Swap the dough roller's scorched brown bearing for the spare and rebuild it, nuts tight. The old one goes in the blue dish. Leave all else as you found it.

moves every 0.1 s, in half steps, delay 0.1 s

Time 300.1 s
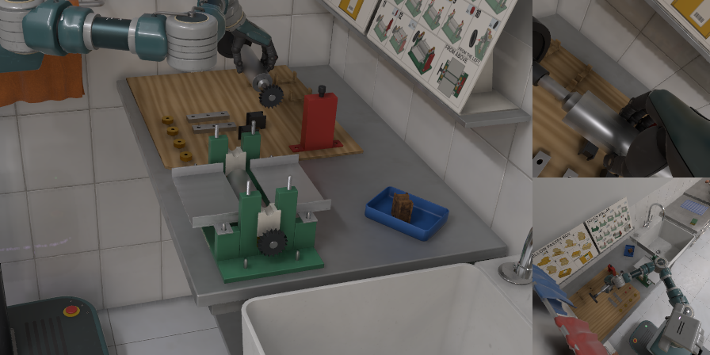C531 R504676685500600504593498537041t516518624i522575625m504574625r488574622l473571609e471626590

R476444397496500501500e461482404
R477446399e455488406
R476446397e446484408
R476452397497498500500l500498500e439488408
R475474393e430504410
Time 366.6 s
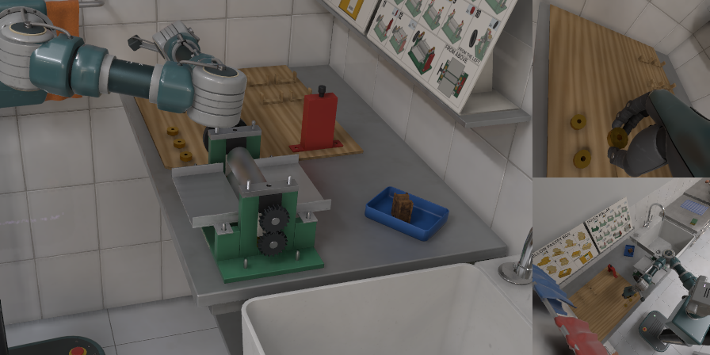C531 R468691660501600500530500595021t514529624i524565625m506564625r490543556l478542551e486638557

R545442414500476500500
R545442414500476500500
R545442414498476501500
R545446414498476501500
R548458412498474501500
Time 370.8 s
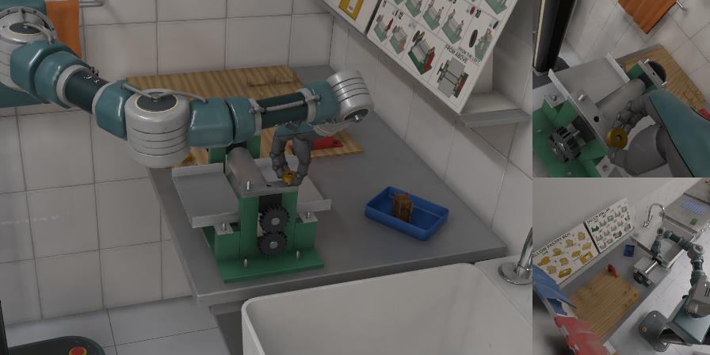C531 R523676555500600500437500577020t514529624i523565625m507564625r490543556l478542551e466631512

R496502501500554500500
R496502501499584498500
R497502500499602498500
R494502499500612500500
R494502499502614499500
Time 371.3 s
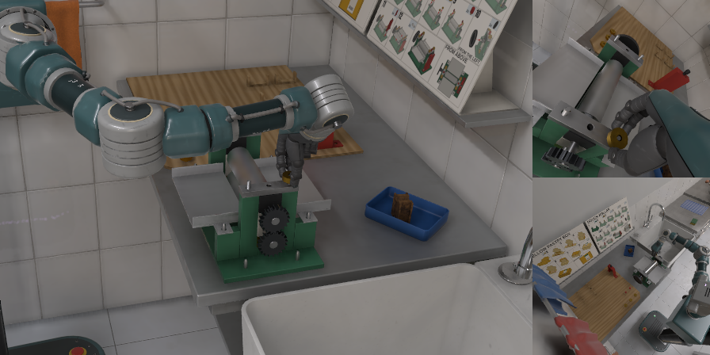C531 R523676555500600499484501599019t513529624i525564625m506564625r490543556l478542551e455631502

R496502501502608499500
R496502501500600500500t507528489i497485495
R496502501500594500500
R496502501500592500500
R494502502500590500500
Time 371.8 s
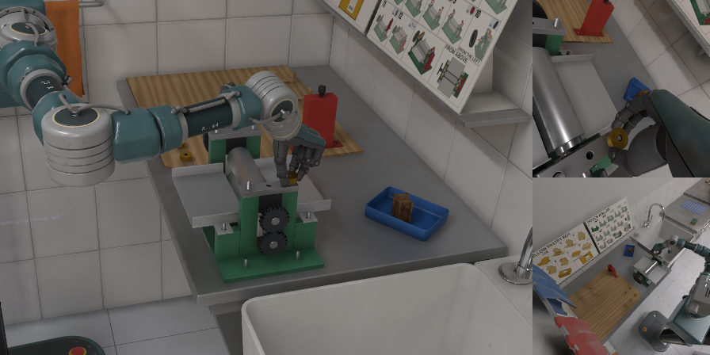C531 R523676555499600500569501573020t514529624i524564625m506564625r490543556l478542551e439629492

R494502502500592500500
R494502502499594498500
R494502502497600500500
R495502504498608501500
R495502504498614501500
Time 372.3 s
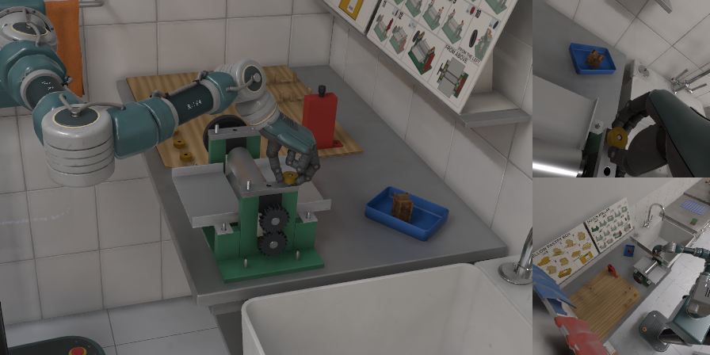C531 R523676555500600500600500499020t515530624i524565625m506564625r490543556l478542551e441630493

R495502504498614501500e587498559
R497500502498614501500
R497500502497616500500
R495502504498608501500e571486569
R496502505498592501500
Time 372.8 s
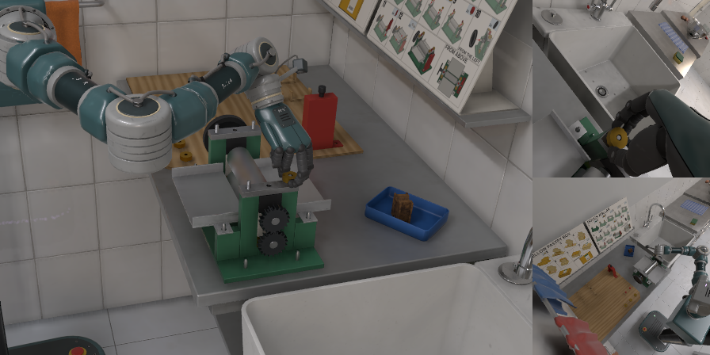C531 R522676555500600501554501416020t515529624i524565625m506564625r490543556l478542551e461631508

R497500502498582501500t504527490i497483494
R497500502498590501500e537422557
R498500501498602501500e533422563
R498498501498580501500e524454547
R498498501500540500500
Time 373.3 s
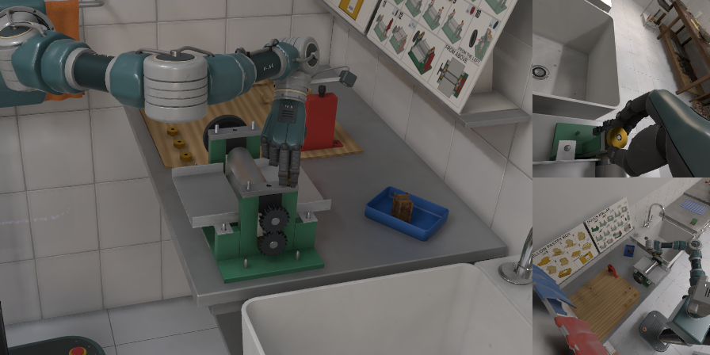C531 R522676556501600500474500403020t515529624i524565625m506564625r490543556l478542551e472616522

hold
hold
R496498501500496500500t504525492i497485495m500489496e498492501
R496498498500492500500t502512497i499493498m500495498e497488500
R496498498500482500500t499500500i501500500m500501500e495486496
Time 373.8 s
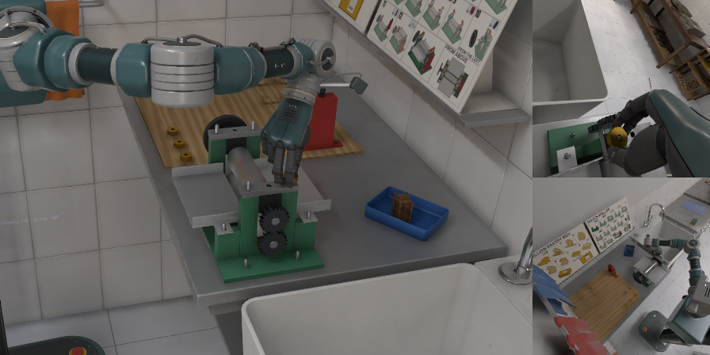C531 R522676556500600500459500409020t515529624i524565625m506564625r490543556l478542551e474614525

R496498498500466500500t500499500i501501500
R497498500500436500500t499499499i500502500m500502500e480488475
R497498500500408500500t500499499i499502500m500502500
R497498500500392500500t500498499i500504500m500504500
R498498501500388500500t500496500i500504500m500505500r500500503l501498504
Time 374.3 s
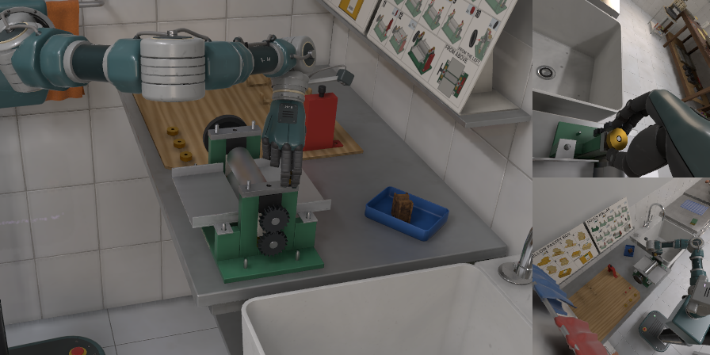C531 R523676555500600500501500400026t515525624i524567625m506566625r490543556l478542551e469611520

R498498501502388499500r500499503l500499503
R497498502502388499500r500498507l501498506
R497500502502388499500t500500501r500499504
R498498504502388499500t500501500r500500504l500500503
R500498503502390499500r500500502l500500502
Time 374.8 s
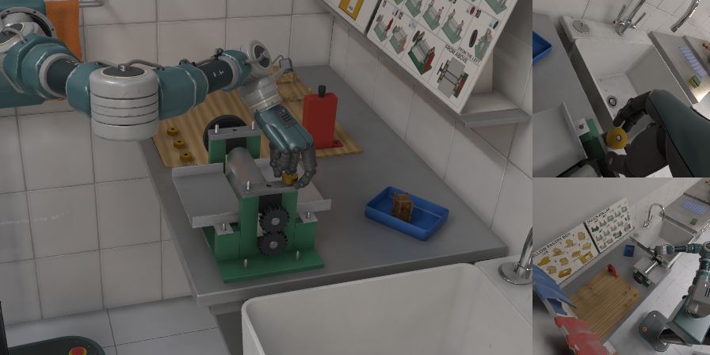C531 R523676555499600500584501446034t515522624i524571625m506571625r490541562l479540556e453618501

R498498501502394499500r500500502l500500502
R498498501503400498500r500500502l501499502
R498498501503406498500
R498498501503410500500r500499501
R498498501503412500500r500499501
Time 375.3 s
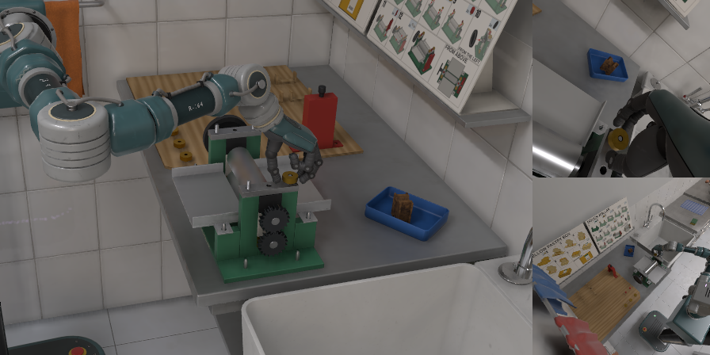C531 R523676555500600499594501535033t515523624i524571625m506571625r490541565l479539559e438627492

R498498501503412500500
R498496501502408499500
R498498501502404499500
R498498501502400499500
R497498502500394500500e572470550
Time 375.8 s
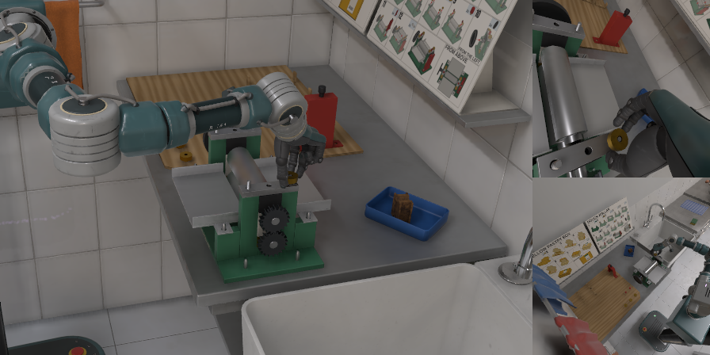C531 R523676555500600499540501592033t515523624i524571625m506571625r490540566l479539559e444625494

R497496502500388500500
R497496502500386500500
R494500502501388502500
R496500501500388500500e573488580
R496500501500388500500
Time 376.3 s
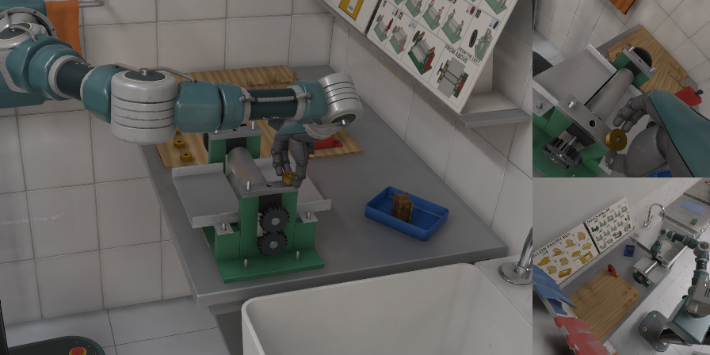C531 R523676556500600500447500585033t515523624i524571625m506571625r490540566l479539559e463620510

R496498501498388501500e554480579
R494500499497388500500
R496496498497388500500
R496498498497414500500e521490537
R497498500497456500500
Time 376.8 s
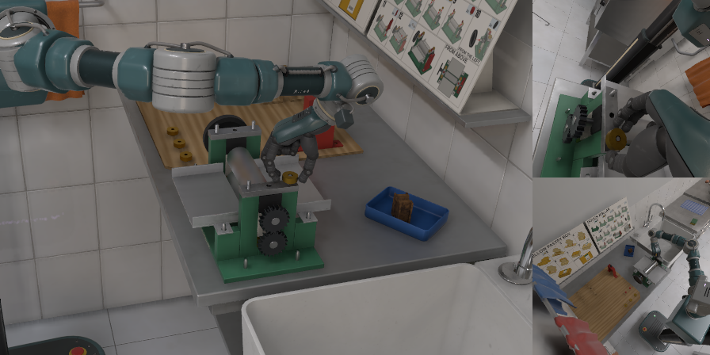C531 R522676556500600501400500503033t515523624i524571625m506571625r490540566l479539559e475617526

hold
hold
hold
hold
Rt500503500i500497500m500497500
Rt500505500i500495500m500495500
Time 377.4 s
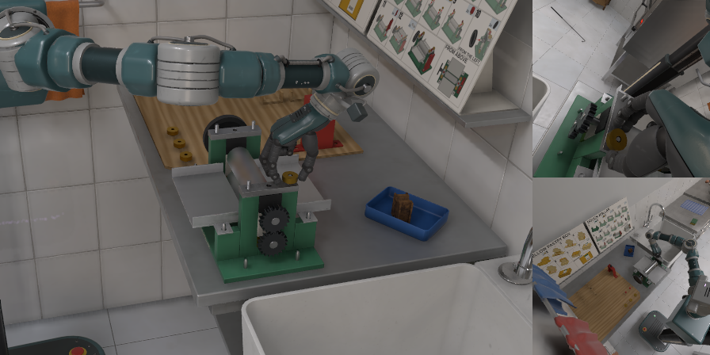C531 R522676556500600500401500484033t515523624i524571625m506571625r490540566l479539559e476615528

Rm500495500
Rt500499500i500495500m500495500
Ri500495500m500495500
Ri500495500m500495500
Rt500502500i500499500m500499500
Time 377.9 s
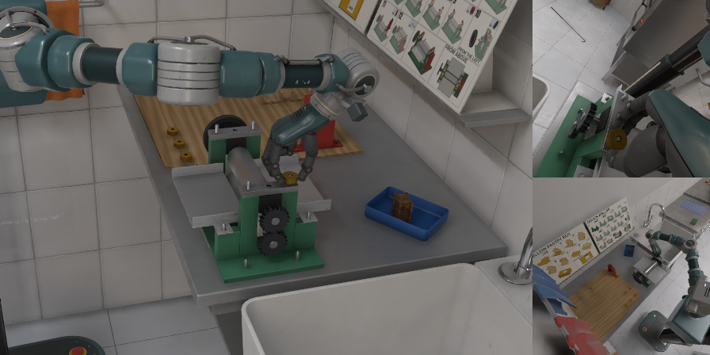C531 R522676556500600500401500484025t515524624i524564625m506564626r490540566l479539559e476615528

Rt501514497i499495498m500495497r500500499l500500499
Rt502525493i498491496m500491495r500500497l500500497
Rt503529490i498487495m499487494
R496498501500506500500r500500497
R496498501500528500500i498486496m499486494r500500497l501501497
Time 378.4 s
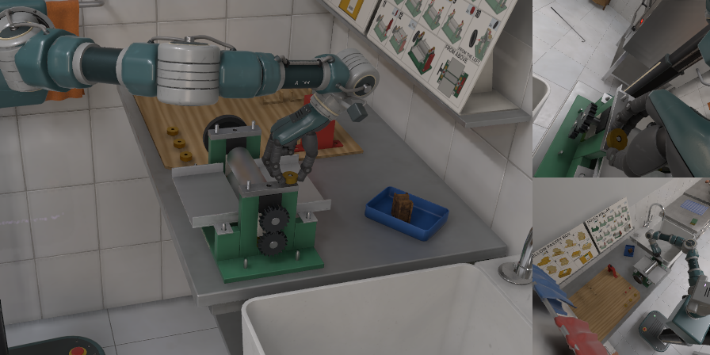C531 R522676556500600500401500484021t515527624i524563625m506563625r490540563l479539557e476615528

R496498501500558500500t501518495i498491497m500490496
R497498502500588500500r500500497e486510473
R497498502499608498500r500500497l500500498
R498498501499616498500l500500498
R498498501500618500500t502522494i498489497m500489496r499501498l500500498e446508428
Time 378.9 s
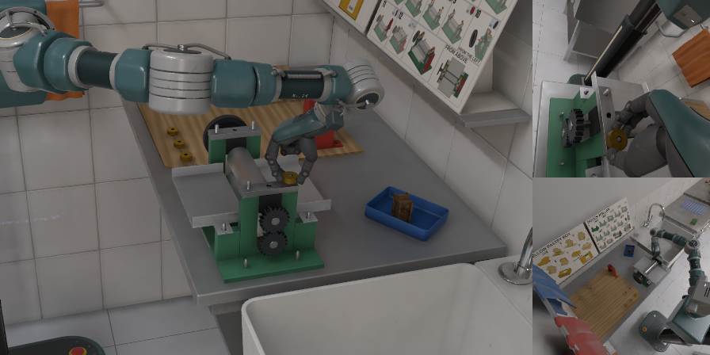C531 R522676556500600500408500540021t515527624i524562625m506563625r491540559l479540554e472617522

R498498501500620500500t503525492i498488496m500487495l500501498
R498498501500620500500t503527491i498487496m500486494
R497500500500620497500r500501499
R497500500500616497500l500501499
R497498500500608497500r500501499
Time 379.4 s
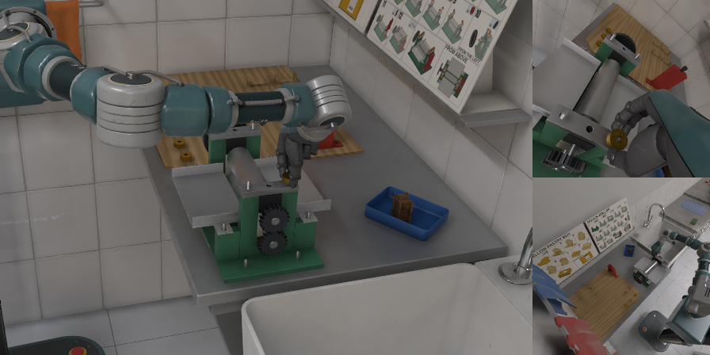C531 R523676556499600499489501599020t514527624i524562625m507563625r490541557l479541551e454621502

R497500500500600500500
R497500500499594498500
R497500500499590498500t505527490r500501499
R497500500499588498500
R496500501499588498500
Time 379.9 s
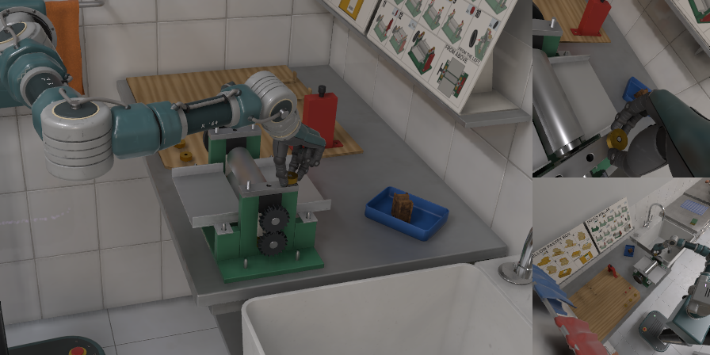C531 R523676555499600500570500571020t514527624i524562625m507563625r490542556l478542551e439627492

R496500501497588500500
R496500501497592500500
R496500501496598501500
R496500501498606501500e559464537
R497500500498612501500
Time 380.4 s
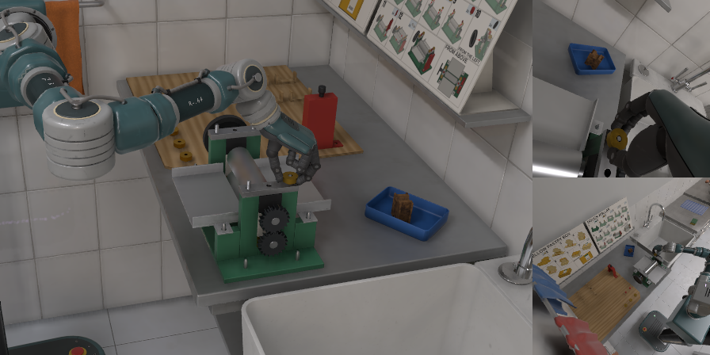C531 R523676555500600501600500498020t515528624i524563625m507564625r490543556l478542550e442626493

R497498500496616501500
R496500501494620502500
R496500501497620502500e583460585
R496500501497620502500
R497498500497620502500
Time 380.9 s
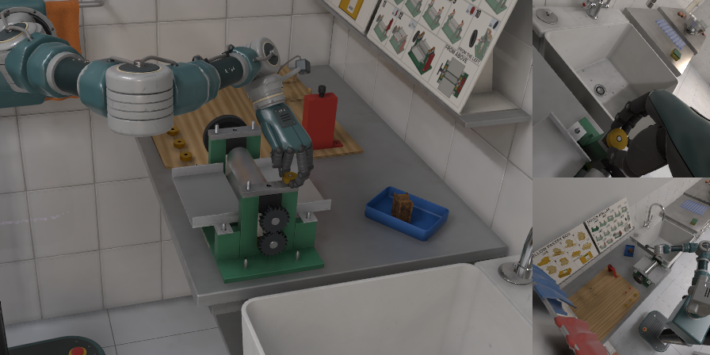C531 R523676555501600502551501414020t515528624i524562625m507564625r490543556l478542550e462616509

R496500501497620502500e552494571
R496500501497612502500e539480563
R496498501498572501500
R496498501498530501500
hold
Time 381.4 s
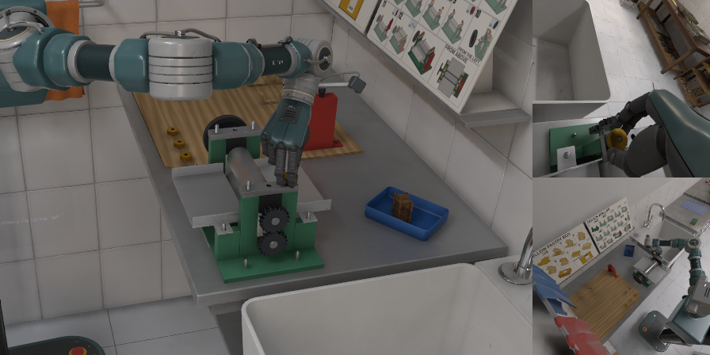C531 R523676555500600500461500408020t515527624i524562625m507563625r490543556l478542550e473612525

Rt504524492i498489496m498487494
R496498501500498500500t503518495i498491497m499490496
R496498501500496500500t501506499i499497499m500496499
R496498501500492500500t499500500i500501500m501501500
R498498501500482500500t499499500i500501500m501502500e496492498
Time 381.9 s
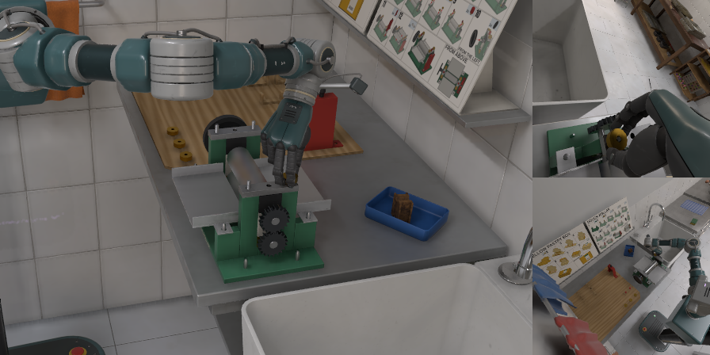C531 R522676555500600500459500409021t516526624i524562625m507563625r490543556l478542550e473612525

R498500501500466500500t499499500i500502500m500502500
R498498501500436500500t499499499i500502500m500503500
R497498500502408499500t499496499i500507500m500506500r500499502l500499501
R497498500502392499500m500505500r500497503l500499503e455500439
R496500501502388499500t500499500m499503500r500498506l501498506
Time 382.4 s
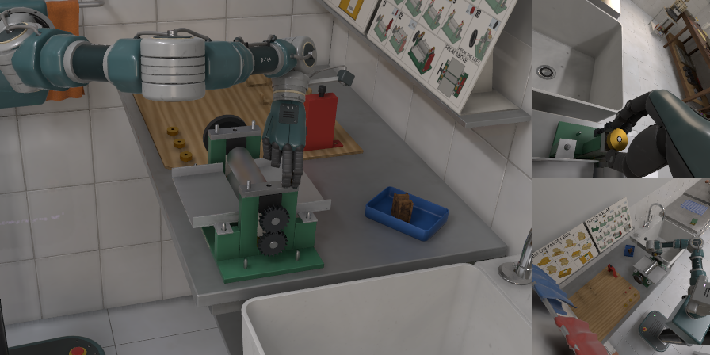C531 R523676555500600500502500400029t515523624i524566625m507568625r490542556l478541551e469611520

R498500504500388500500i499501500m499501500r500499504l500500504
R498500504502390499500r500500503l500499502
R498498501502390499500r500501504l500500502
R498498501502388499500r500500504
R497498502502390499500
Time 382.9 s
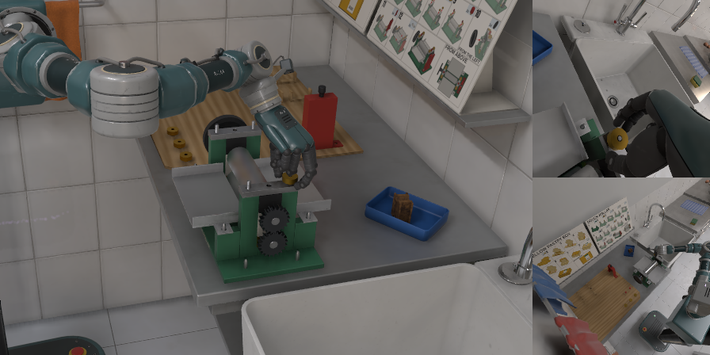C531 R523676555499600500584501446033t515522624i524571625m506571625r490540562l478540556e453617501

R497498502502394499500r500500502l500500502
R498498501503400498500
R498498501503406498500
R498498501502410499500l501500501
R498498501503412500500
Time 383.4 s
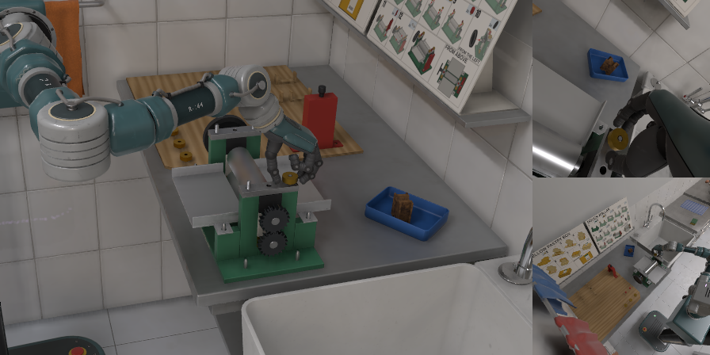C531 R523676555500600499594501535033t515522624i524571625m506571625r490540566l478540559e438627491

R498498501503412500500l501499501
R498498501503408500500
R498498501502404499500
R498498501500400500500
R497498502500394500500
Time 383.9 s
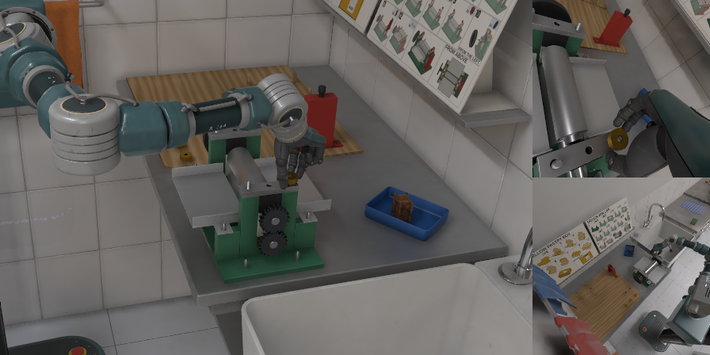C531 R523676555500600500540500592033t515522624i524571625m506571625r490540566l479539560e444625494

R497498502501390502500e583474565
R497498502501388502500
R497496502500386500500
R494498502500386500500e574490582
R496500501500388500500e564484582
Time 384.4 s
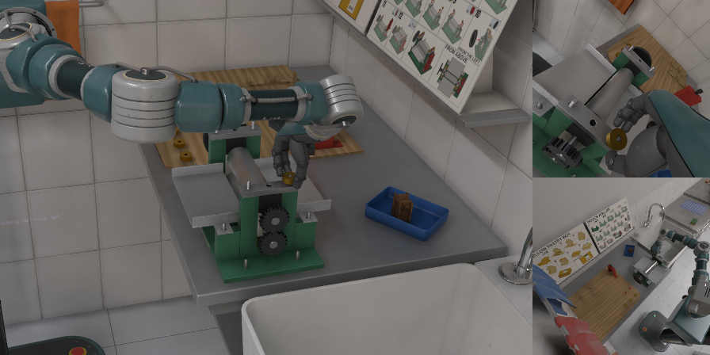C531 R523676556500600500447500585033t515522624i523571625m506571625r490540566l479539560e463620510

R494498499497388500500
R496498498497388500500e543486568
R496498498497388500500
R497498500497414500500
R497498500497456500500
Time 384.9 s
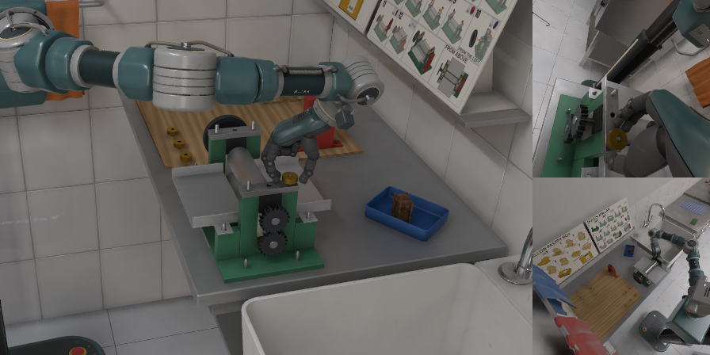C531 R522676556500600501400500503033t515522624i524571625m506571625r490540566l479539560e475616526

hold
hold
Rm500499500
Rt500504501i500495500m500495500
hold
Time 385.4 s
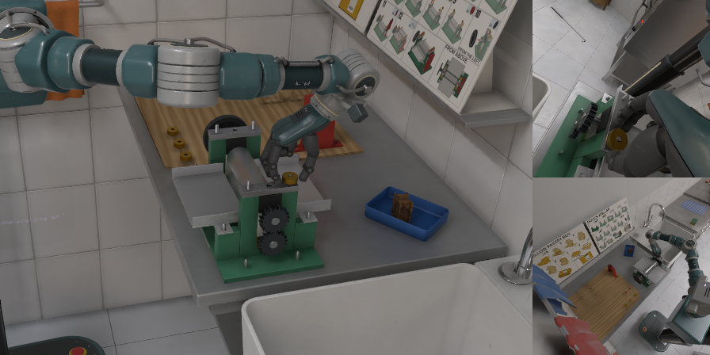C531 R522676556500600500401500484033t515522624i524571625m506571625r490540566l479539560e476616528

Rt500504500i500495500m500495500
Rt500506500i500495500m500495500
Rt500503500i500495500m500499500
Rt501508498i500497499m500497498r500500499l500500499
Rt502518494i499493497m499492496r500500497l500500498
Rt503525491i498489496m499488495l501500497
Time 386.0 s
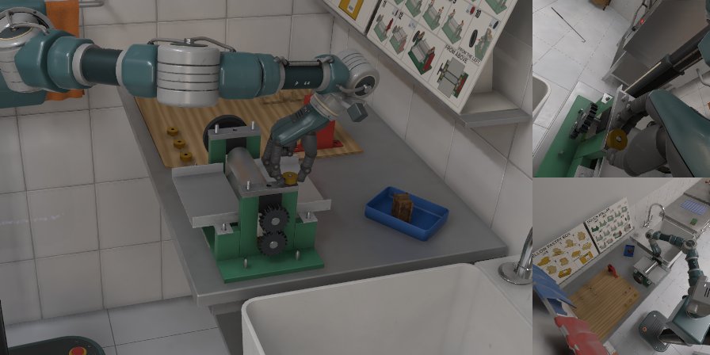C531 R522676556500600500401500484023t515527625i524565626m506565625r490540566l479539559e476616528

R496498501500518500500t502519494i498491497m500490496r500500497
R494498499500544500500t502519494i498490497m500490496r500500497l501500497e497500492
R494498499500574500500
R496498501499598498500t502522493m500489496r500500497l500500498
R496498501500614500500t503525492i498488497m500488496r500500497l500500498e466514443
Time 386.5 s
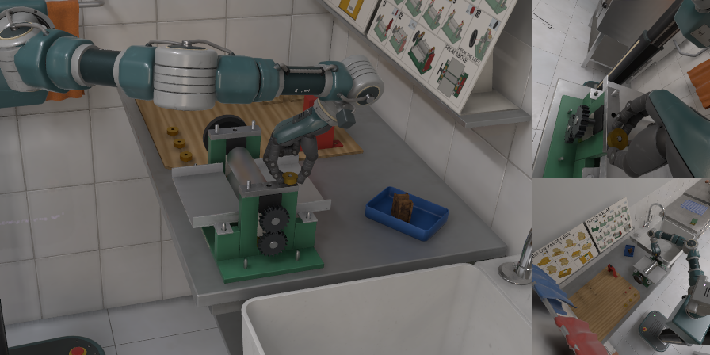C531 R523676556500600500402500520021t515528624i524564625m506565625r491540561l480539555e474616526

R496498501500620500500t503527490i498487496m500487495l500500498
R498498501500620500500t504528490r499501497l500501498
R498498501500620500500m499486494e427512420
R498498501499620498500l500501499
R497498500499620498500
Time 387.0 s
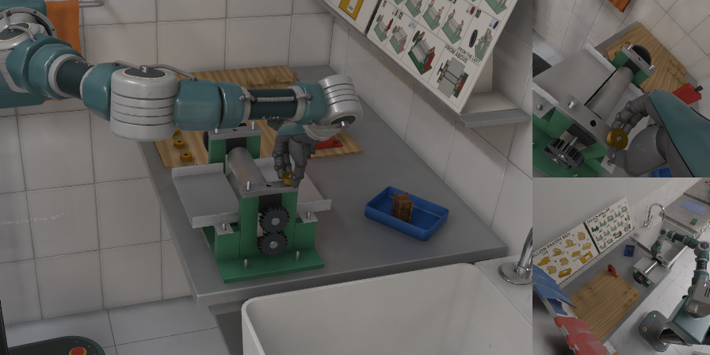C531 R523676555499600499468500595020t514529624i524564625m506565625r490541557l479540552e461619508

R497498500500614497500t504527490i498486495r500501499l500501499
R498498501500606497500
R498498501500598497500
R498498501500592497500r500502499l500501499
R498498501502590499500
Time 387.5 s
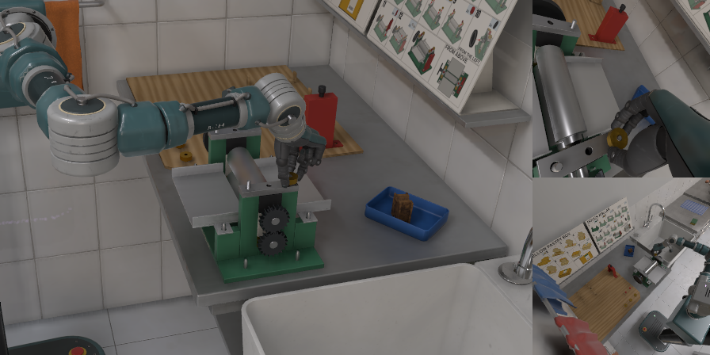C531 R523676555499600500558501581020t515529624i525564625m506564625r490542556l478541551e442626493

R498498501500588500500
R498498501500588500500
R498498501499590498500
R497498500497596500500
R497500500498602501500
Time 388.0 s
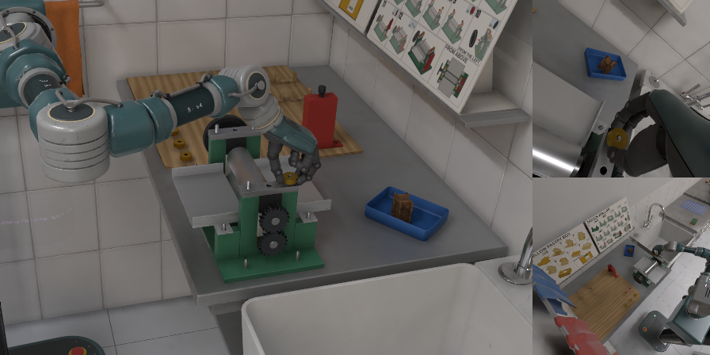C531 R523676555500600500599500516020t515529624i525564625m506564625r490543556l478542551e439627492

R497500500500608500500e566464542
R497498500500614500500
R499498498498620501500
R497500500498620501500e585458581
R497498500498620501500
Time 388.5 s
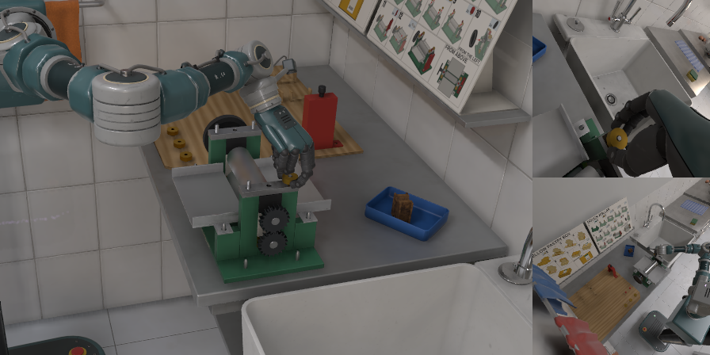C531 R523676555500600501568501426020t515528624i525563625m505563625r490543556l478542551e456619503

R499498498498620501500e567476580
R497498500498620501500m500489495
R496500498498620501500e546484568
R496500498500596503500e530482552
R496498498501552502500
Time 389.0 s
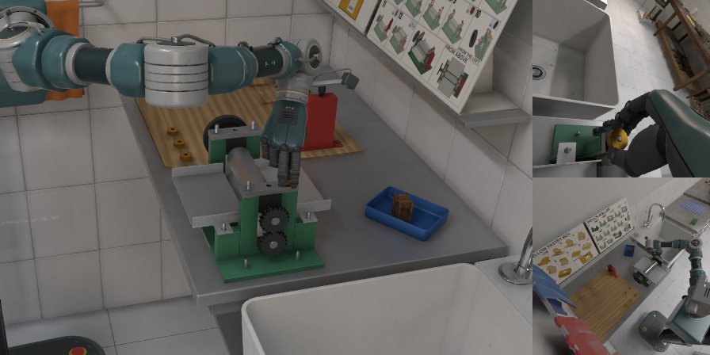C531 R523676555501600500471500404020t514528624i525563625m505563625r490543556l478542551e472613522

hold
R494498499500502500500
hold
hold
R496498498501496502500t502515496i498493498m500494498
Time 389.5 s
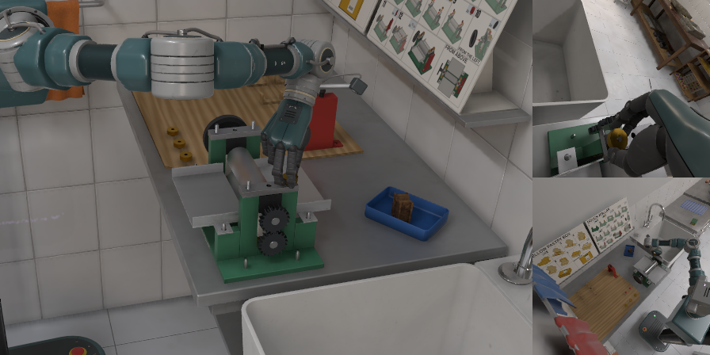C531 R523676555500600499459499409020t514528624i525563625m505563625r490543556l478542551e473612525

R496498498503492500500t499500500i500499500m500499500
R496498498503482500500t500499500i500501500m500501500
R497498500503468500500t500499500i500502500m500502500
R498498501501436502500t500500499i500503500m500503500e482490476
R497500502500408500500t499500499i500503500m500503500
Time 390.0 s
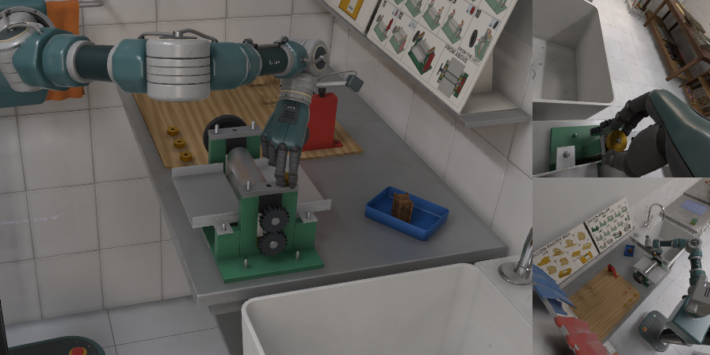C531 R523676555500600500475500403025t515524625i525564625m505565625r490543556l478542551e472612523

R496500501500390500500t499497499i500505500m500505500r500498504l500499503
R496500501503386500500r500499503e444512427
R497500502503386500500t500499500i499504500m501503500r500498507l501498506
R498500504503388500500r500500504l500499504e427546420
R498500504502388499500r500500504l500500503
